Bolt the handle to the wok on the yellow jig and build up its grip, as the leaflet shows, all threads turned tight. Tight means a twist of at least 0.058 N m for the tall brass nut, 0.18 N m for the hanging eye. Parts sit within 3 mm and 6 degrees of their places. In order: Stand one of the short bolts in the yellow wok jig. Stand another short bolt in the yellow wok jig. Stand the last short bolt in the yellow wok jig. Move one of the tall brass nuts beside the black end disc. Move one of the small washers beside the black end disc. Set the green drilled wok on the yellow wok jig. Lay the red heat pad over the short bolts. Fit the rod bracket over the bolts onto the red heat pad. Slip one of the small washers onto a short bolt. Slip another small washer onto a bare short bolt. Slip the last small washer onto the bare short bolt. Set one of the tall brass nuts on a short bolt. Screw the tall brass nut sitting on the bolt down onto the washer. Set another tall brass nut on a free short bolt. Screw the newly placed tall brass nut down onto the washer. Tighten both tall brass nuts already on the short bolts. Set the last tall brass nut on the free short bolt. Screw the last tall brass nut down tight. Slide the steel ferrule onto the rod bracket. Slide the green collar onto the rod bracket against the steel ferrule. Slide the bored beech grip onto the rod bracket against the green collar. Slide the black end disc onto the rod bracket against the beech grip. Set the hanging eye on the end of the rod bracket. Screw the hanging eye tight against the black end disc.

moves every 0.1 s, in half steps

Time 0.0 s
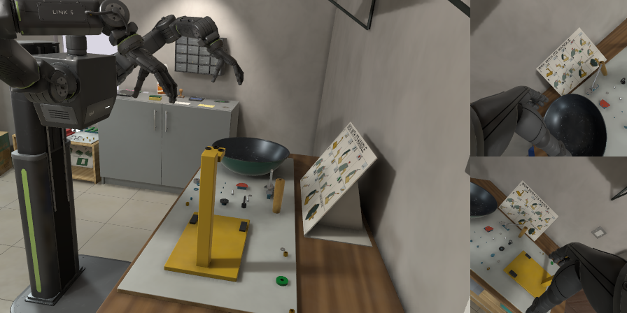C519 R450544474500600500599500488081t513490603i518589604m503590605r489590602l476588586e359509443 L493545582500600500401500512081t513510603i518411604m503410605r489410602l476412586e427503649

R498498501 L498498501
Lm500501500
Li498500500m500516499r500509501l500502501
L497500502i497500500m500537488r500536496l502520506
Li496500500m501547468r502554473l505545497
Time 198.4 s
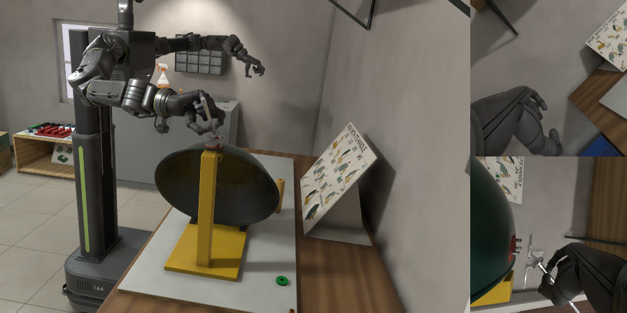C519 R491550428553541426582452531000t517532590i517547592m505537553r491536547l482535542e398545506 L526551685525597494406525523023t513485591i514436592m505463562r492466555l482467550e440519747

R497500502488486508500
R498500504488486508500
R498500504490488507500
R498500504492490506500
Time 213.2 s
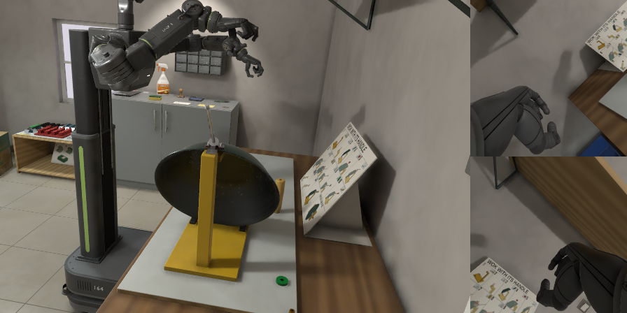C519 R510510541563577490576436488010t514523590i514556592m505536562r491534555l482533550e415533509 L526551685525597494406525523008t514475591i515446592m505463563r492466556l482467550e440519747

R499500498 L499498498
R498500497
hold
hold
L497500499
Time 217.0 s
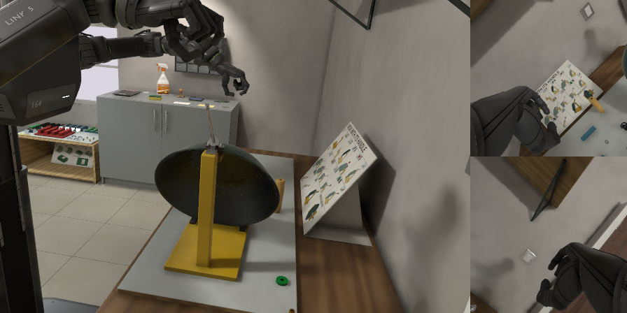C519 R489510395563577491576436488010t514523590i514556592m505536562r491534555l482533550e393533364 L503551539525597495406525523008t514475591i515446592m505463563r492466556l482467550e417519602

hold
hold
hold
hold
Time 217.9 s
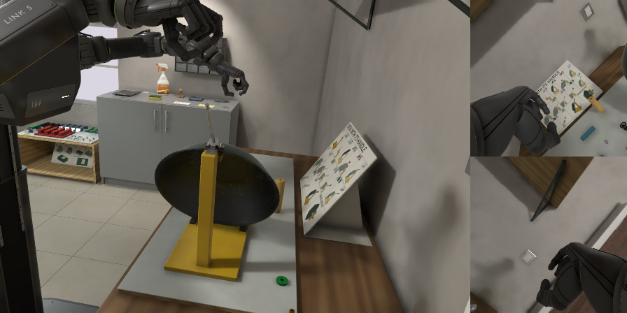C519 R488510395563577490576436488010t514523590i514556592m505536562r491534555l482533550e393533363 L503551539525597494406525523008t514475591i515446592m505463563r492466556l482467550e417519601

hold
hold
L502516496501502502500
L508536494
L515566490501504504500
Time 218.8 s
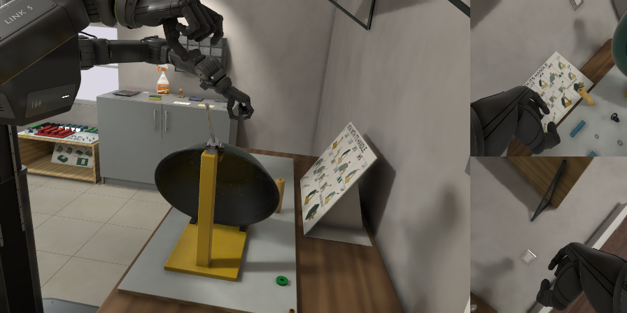C519 R488510395563577490576436488010t514523590i514556592m505536562r491534555l482533550e393533363 L508570536519598495406520527008t514475591i515446592m505463563r492466556l482467550e423523597

L529622483504508509500
L529622483504508509500
L531622484503508508500
L531622484503508508500
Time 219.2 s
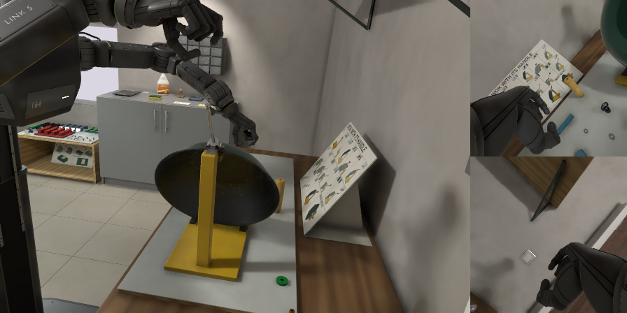C519 R488510395563577490576436488010t514523590i514556592m505536562r491534555l482533550e393534363 L514594533512599497406513533008t514475591i515446592m505463563r492466556l482467550e431529590

L531622484501508509500
L531622484504510509500e551544428
L531620484504508509500
L527610487502508506500
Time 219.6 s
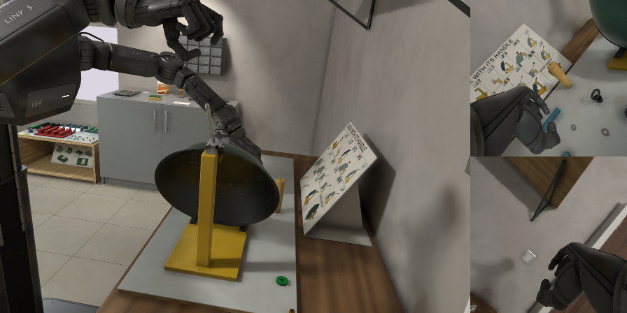C519 R488510395563577490576436488010t514523590i514556592m505536562r491534555l482533550e392533363 L519612531507600498408507538008t514475591i515446592m505463563r492466556l482467550e439537579

L519598489501504504500
L511578495501504502500
L503556498
L500532500
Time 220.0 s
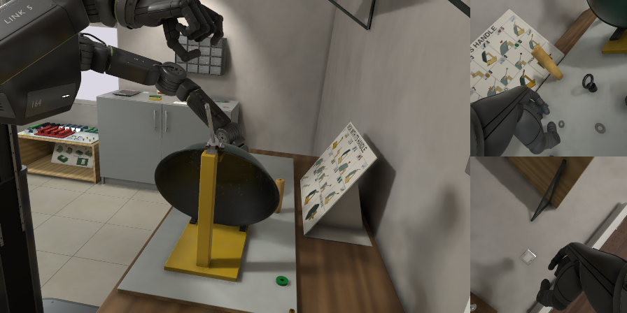C519 R488510395563577490576436488010t514523590i514556592m505536562r491534555l482533550e392533363 L521628529504600498409504540008t514475591i515446592m505463563r492466556l482467550e442545570

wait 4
L497498499
hold
hold
hold
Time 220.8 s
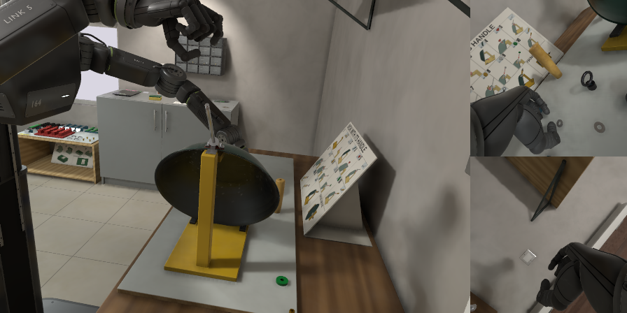C519 R488510395563577490576436488010t514523590i514556592m505536562r491534555l482533550e392533363 L522629529504600498409505540008t514475591i515446592m505463563r492466556l482467550e442546569

L497512499500498500500
L497526499
L496532498
L496528501
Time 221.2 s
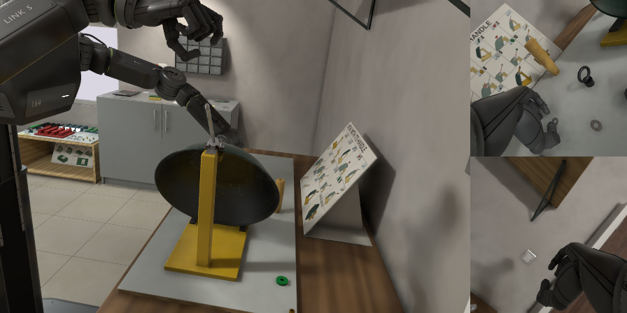C519 R488510395563577490576436488010t514523590i514556592m505536562r491534555l482533550e392533363 L522633529504600498408504540008t514475591i515446592m505463563r492466556l482467550e442549567

L496518501
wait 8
L496500501
hold
L496502501
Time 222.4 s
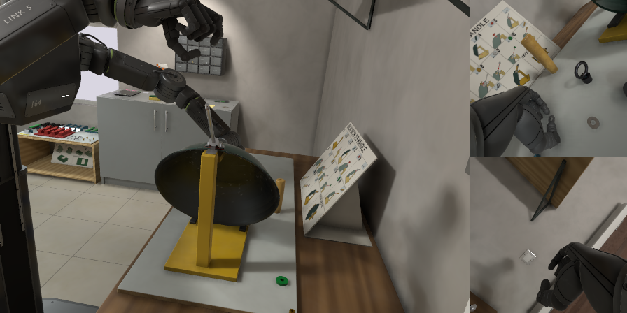C519 R488510395563577490576436488010t514523590i514556592m505536562r491534555l482533550e392533363 L522635529504600498408505539007t514475590i515446592m505463563r492466556l482467550e442550566

hold
L497500499
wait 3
Li499500500
hold
hold
Lt500495500i500505500
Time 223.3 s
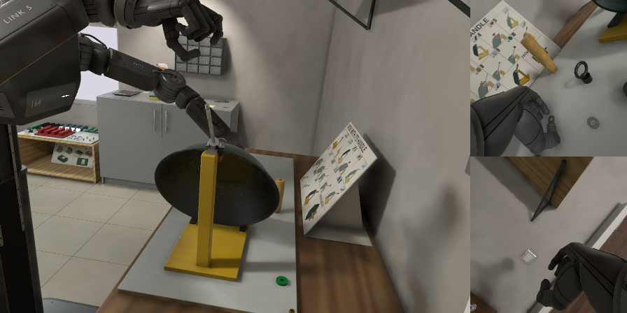C519 R488510395563577490576436488010t514523590i514556592m505536562r491534555l482533550e392533363 L522635529504600498408505539007t514475590i515447592m505463563r492466556l482467550e442551566

hold
hold
Li500505500
Lt500498500i500505500
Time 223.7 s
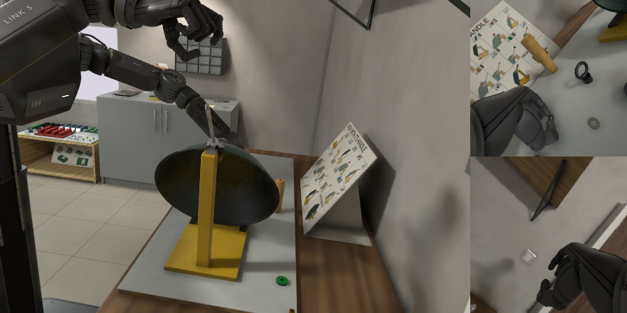C519 R488510395563577490576436488010t514523590i514556592m505536562r491534555l482533550e392533363 L522635529504600498408505539001t514471591i515451592m505463563r492466556l482467550e442551566

Lt500502499i500501499
L494500502t501499498i501503498m500500498r500500498l500500498
Lt501498498m500500497
Lt501496499i501504499r500500497l501500498
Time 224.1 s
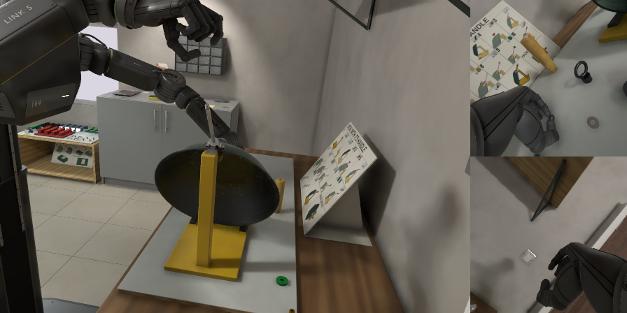C519 R488510395563577490576436488010t514523590i514556592m505536562r491534555l482533550e392533363 L522635529504600498408505540002t515472590i516452591m505463560r492466554l482467549e442551566

Lm500500497l501500498
Lm500500497r500500498
Li500504498r500500498l500500498
Lt500496498m500500497r500500498l500500498
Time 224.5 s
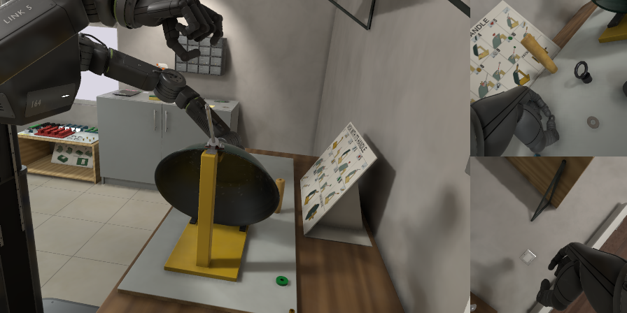C519 R488510395563577490576436488010t514523590i514556592m505536562r491534555l482533550e392533363 L522635529504600498408505539001t515472590i515452592m506463557r492466551l482467546e442551566

hold
Lm500500498r500500498l500499498
Lm500499499
Lt500498499i500502499r499499499
Lm500500501l500500501
Lr500499501
Lm500501502
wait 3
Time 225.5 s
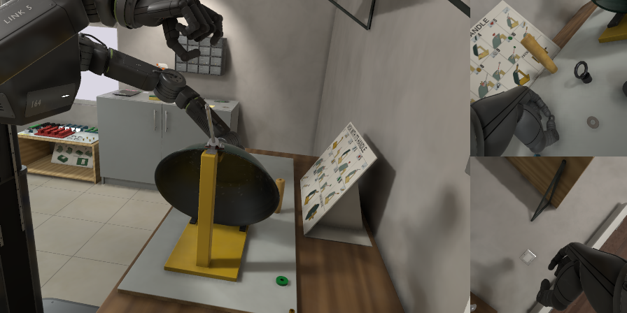C519 R488510395563577490576436488010t514523590i514556592m505536562r491534555l482533550e392533363 L522635529504600498408505539001t515472590i515452592m506464557r492465550l482466545e442551566

hold
L497478499
L497454495
L491424475500502500500
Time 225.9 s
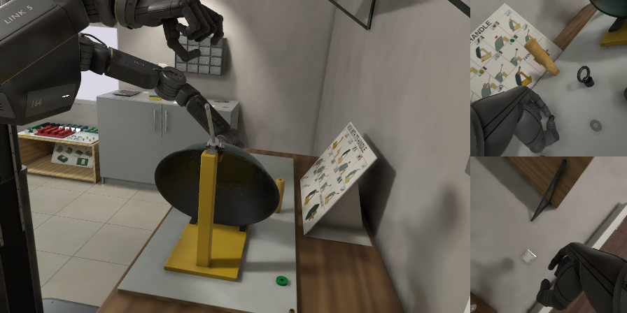C519 R488510395563577490576436488010t514523590i514556592m505536562r491534555l482533550e392533363 L522631529504600498408505540001t515472590i515452592m506464557r492465550l482466545e442549567

L483404453
L476392432500504500500
L473390420500504500500e507442510
L473388412500506500500t500496499i501504499
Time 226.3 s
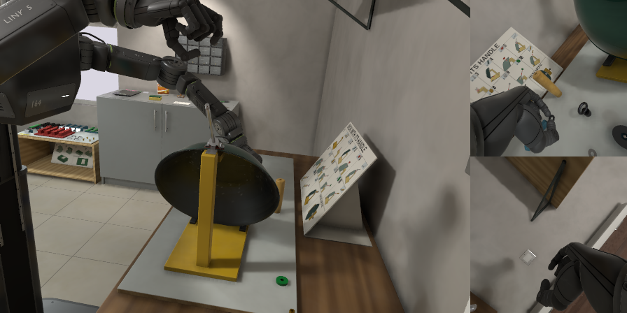C519 R488510395563577490576436488010t514523590i514556592m505536562r491534555l482533550e392533363 L518613518504600498409505541001t515472590i515452592m506464557r492465550l482466545e443540572

L473390410i501504498m500499499
L472392411498506501500t500495498i501505498r500500499l500500499
L469394410498506501500m500499498
L465394408500506500500r500500498l500499499e518448469
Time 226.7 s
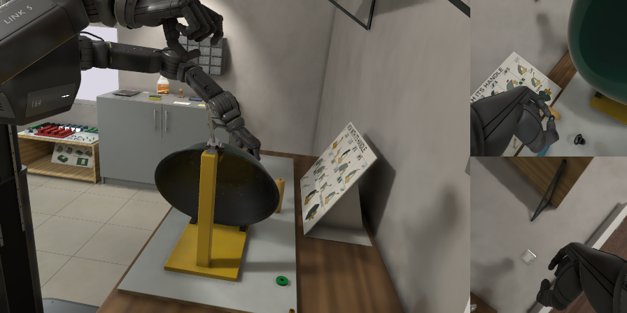C519 R488510395563577490576436488010t514523590i514556592m505536562r491534555l482533550e392533363 L514595502504600498410505544002t514472591i515452592m506463555r492465549l482466545e445531570

L463396405500506500500
L461400406500506500500i501505497
L458402405498508501500
L457404403
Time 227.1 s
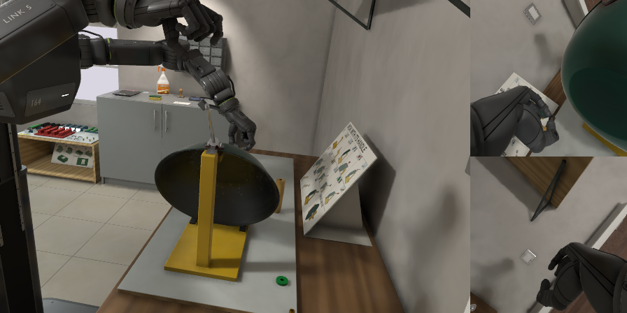C519 R488510395563577490576436488010t514523590i514556592m505536562r491534555l482533550e392533363 L508578486504600498412505547002t514472591i516452592m506462555r492465548l482465544e447523564

L457404403500506500500e515448440
L456412397500506500500
L455418393500508500500
L455430386500508500500
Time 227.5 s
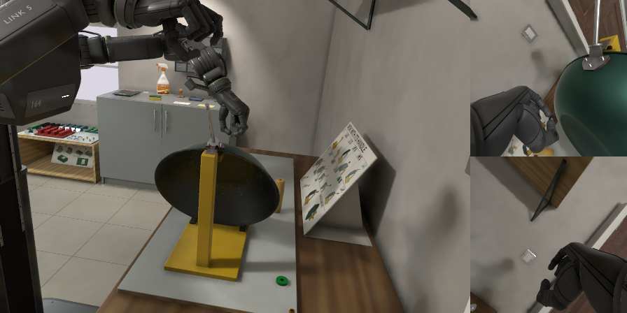C519 R488510395563577490576436488010t514523590i514556592m505536562r491534555l482533550e392533363 L501564468504600498414505551002t514472591i516452592m506462555r492465548l482465544e450515553

L456442380500508500500e510472402
L456454380500506500500e505476398
L459466388498506501500e501482401
L469492417498506501500
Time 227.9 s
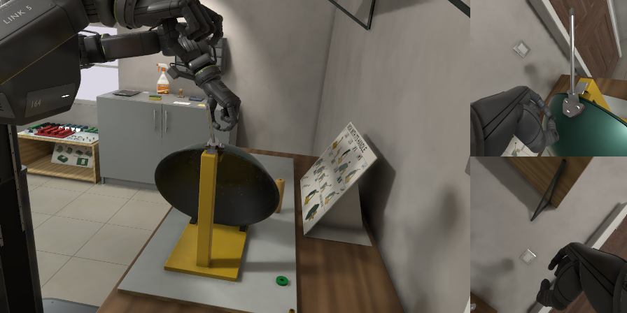C519 R488510395563577490576436488010t514523590i514556592m505536562r491534555l482533550e392533363 L494556448504600498416504554002t514472591i516452592m506462555r492465548l482465544e451510537

L482514452
L491520482
L496512498
L497504502
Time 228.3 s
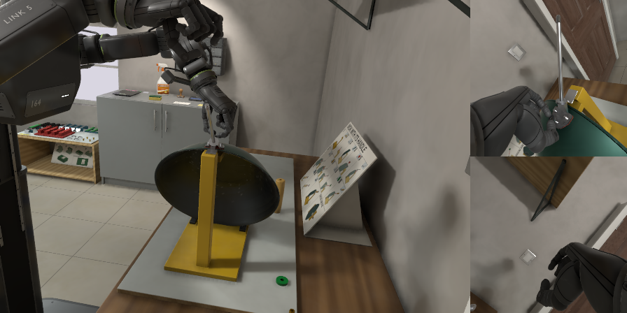C519 R488510395563577490576436488010t514523590i514556592m505536562r491534555l482533550e392533363 L492559444503600498417504555002t514472591i516452592m506462555r492465548l482465544e451511531

hold
hold
hold
hold
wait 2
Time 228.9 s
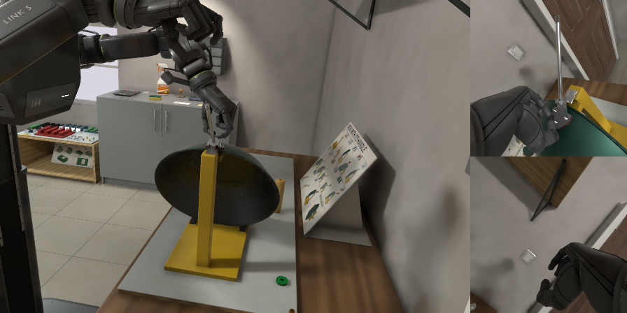C519 R488510395563577490576436488010t514523590i514556592m505536562r491534555l482533550e392533363 L492559444503600498417504555002t514472591i516452592m506462555r492465548l482465544e451511531

hold
hold
L498498504
L499498506
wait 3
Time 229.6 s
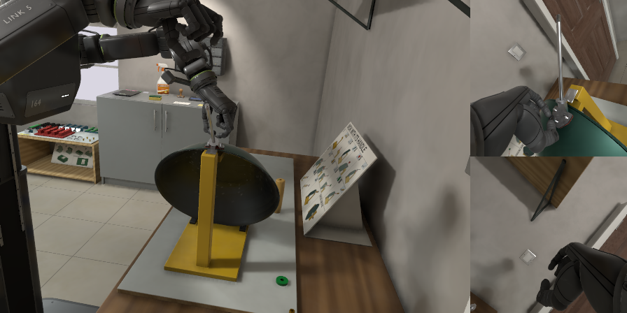C519 R488510395563577490576436488010t514523590i514556592m505536562r491534555l482533550e392533363 L492559444503600497417504555002t514472591i516452592m506462555r492465548l482465544e451511532

L499504503
L502508503
L502510503
L501508504
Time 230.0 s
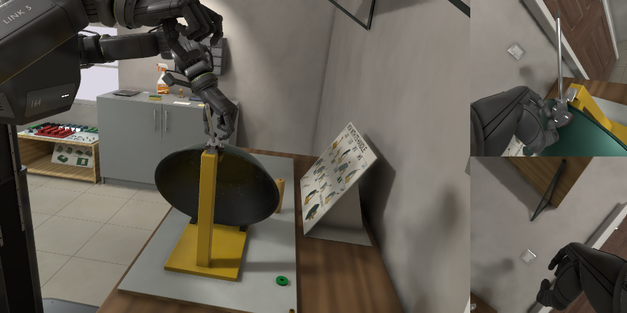C519 R488510395563577490576436488010t514523590i514556592m505536562r491534555l482533550e392533363 L493560444503600497417504555002t514472591i516452592m506462555r492465548l482465544e451512532

L499506503
L498504504
L497504502
L497504502
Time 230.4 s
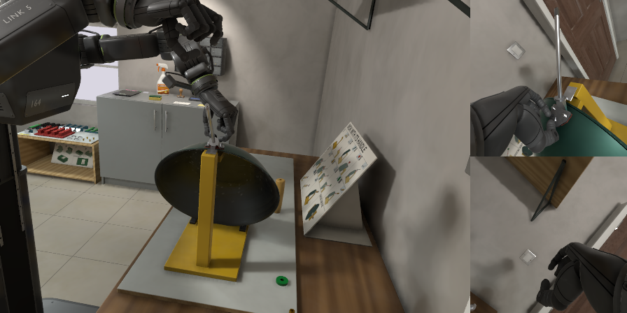C519 R488510395563577490576436488010t514523590i514556592m505536562r491534555l482533550e392533363 L493561444503600497417504555002t514472591i516452592m506462555r492465548l482465544e451513532

L498504501t501496498i500504498
L499504503t501497499i500503499r499500501
Lm500501501l500501501
Lm500501502r500500502
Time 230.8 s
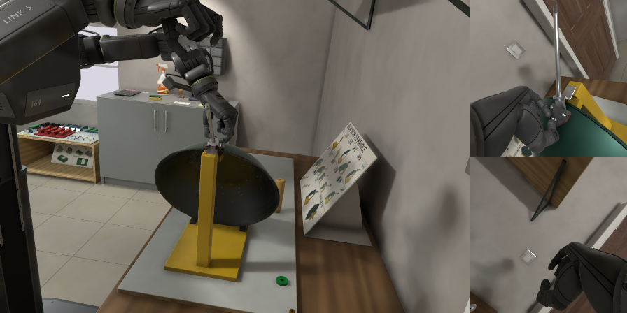C519 R488510395563577490576436488010t514523590i514556592m505536562r491534555l482533550e392533363 L493562444503600497417504555001t515472591i515452592m506463555r491465549l482466545e451513532

hold
hold
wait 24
Lt500498499i500501499
Lt501500500i500501500
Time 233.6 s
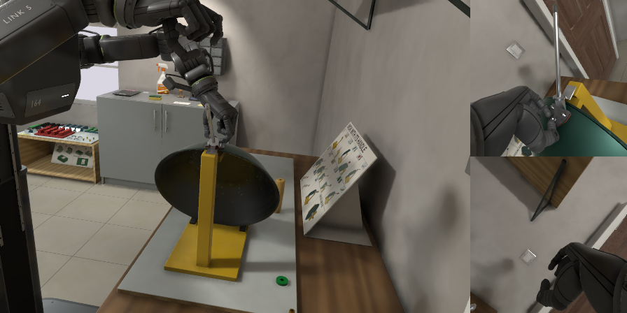C519 R488510395563577490576436488010t514523590i514556592m505536562r491534555l482533550e392533363 L493562444503600497417504555001t515472591i515453592m506464556r492465550l482466545e451513532

Lt500501500i500499500
Lt500502500i500498500
Lt500503500i500497500
Li500495500m500500502r500500502l500500501
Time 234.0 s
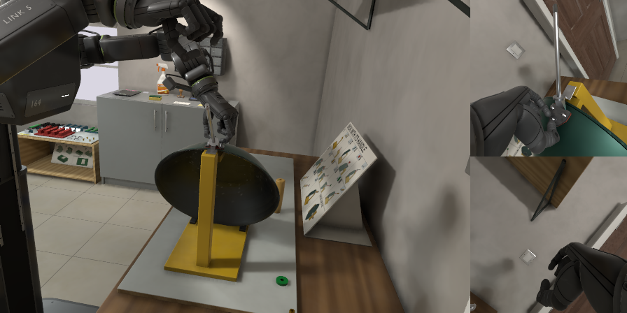C519 R488510395563577490576436488010t514523590i514556592m505536562r491534555l482533550e392533363 L493562444503600497417504555004t515474591i515451592m506463557r492465550l482466545e451513532

Lt500501500m500500504l501501502
Lt500499500m500500504r500500502l501501503
Lm500500503r500500502
Lm500500502
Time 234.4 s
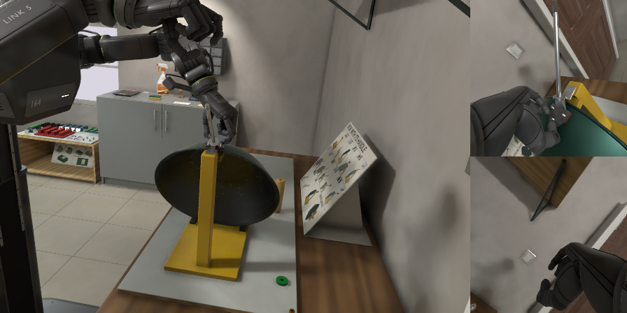C519 R488510395563577490576436488010t514523590i514556592m505536562r491534555l482533550e392533363 L493562444503600497417504555006t515474591i515447592m506464561r492465553l482467548e451513532

Lr500500502l500500502
hold
Lr500501501
hold
L497496502r500501501
L498480504
L498466511500502500500
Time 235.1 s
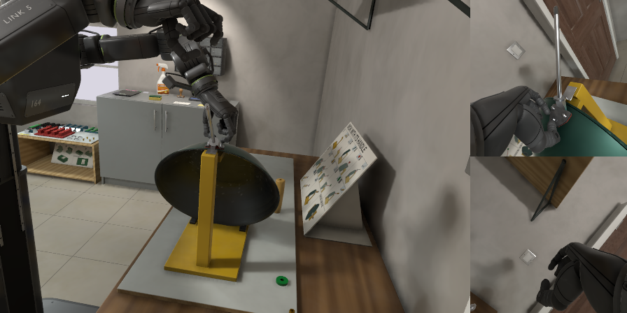C519 R488510395563577490576436488010t514523590i514556592m505536562r491534555l482533550e392533363 L493562444503600497417504555006t515474591i515447592m506464562r492466555l482467550e451513532

L505470540500508500500
L510488573500514500500m500500501e499498570
L515514603500520500500e498514598
L518534618500524500500e493524608
